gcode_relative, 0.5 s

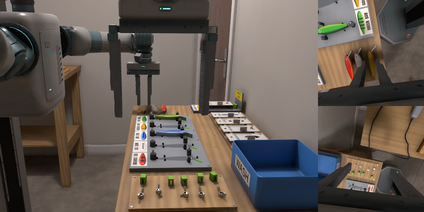R 448 -466 217, 0 0 -100, -100 -7 0, 128. L 407 221 33, 0 0 -100, -100 6 0, 31. Base. Camera 427 -908 350, 3 96 -28, 100 -4 0

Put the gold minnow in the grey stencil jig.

T2 G91 G1 X0.8 Y1.2 Z-9.6 A0.0 B0.1 C-0.6 S30.5
